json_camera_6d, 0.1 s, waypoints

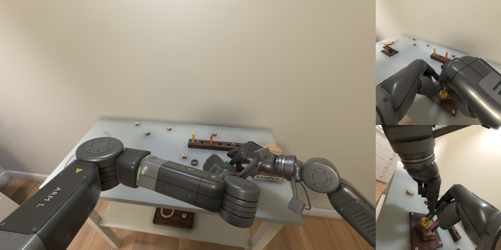R 133 129 530, -47 42 78, -70 -72 -3, 0, tips 21 44 80, 17 50 125, 6 44 74, -9 33 67, -22 38 60. L 122 141 540, 45 32 83, 66 51 -55, 0, tips 15 -36 125, 16 -56 126, 6 -43 66, -10 -41 60, -21 -40 54. Base. Head 8 31. Camera 526, -2 -77 -64
{"right": {"position": [0.133, 0.129, 0.530], "rotation": [-0.546, 0.556, -0.627, -0.696, -0.717, -0.030], "gripper": 0.000, "thumb": [0.021, 0.044, 0.080], "index": [0.017, 0.050, 0.125], "middle": [0.006, 0.044, 0.074], "ring": [-0.009, 0.033, 0.067], "little": [-0.022, 0.038, 0.060]}, "left": {"position": [0.122, 0.141, 0.540], "rotation": [0.603, -0.798, -0.011, 0.662, 0.508, -0.551], "gripper": 0.000, "thumb": [0.015, -0.036, 0.125], "index": [0.016, -0.056, 0.126], "middle": [0.006, -0.043, 0.066], "ring": [-0.010, -0.041, 0.060], "little": [-0.021, -0.040, 0.054]}, "base": [0.000, 0.000, 0.000], "head": [0.138, 0.550]}

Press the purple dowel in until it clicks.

{"right": {"position": [0.128, 0.116, 0.526], "rotation": [-0.543, 0.556, -0.629, -0.700, -0.713, -0.027], "gripper": 0.000, "thumb": [0.021, 0.044, 0.081], "index": [0.018, 0.047, 0.124], "middle": [0.006, 0.044, 0.075], "ring": [-0.010, 0.033, 0.067], "little": [-0.022, 0.038, 0.060]}, "left": {"position": [0.122, 0.140, 0.540], "rotation": [0.603, -0.798, -0.011, 0.662, 0.508, -0.551], "gripper": 0.000, "thumb": [0.016, -0.044, 0.123], "index": [0.017, -0.048, 0.124], "middle": [0.006, -0.043, 0.066], "ring": [-0.010, -0.041, 0.060], "little": [-0.020, -0.040, 0.054]}, "base": [0.000, 0.000, 0.001], "head": [0.127, 0.538]}
